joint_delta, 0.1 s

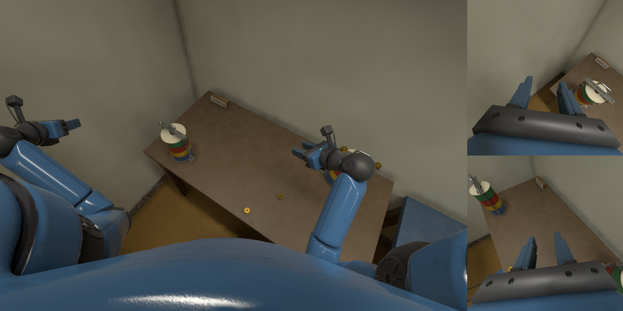R joints 17 -6 134 34 -92 137, 481 -208 1109, 64 39 -66, 59 -81 9, 36. L joints 57 22 113 33 -93 147, 475 608 1182, 75 17 -63, 19 -98 -3, 50. Torso joints 788. Base. Camera 96 6 1697, 50 4 -87, 7 -100 0

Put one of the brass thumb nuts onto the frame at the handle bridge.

R499499500500501500500 L477446550488476463500 B500500500
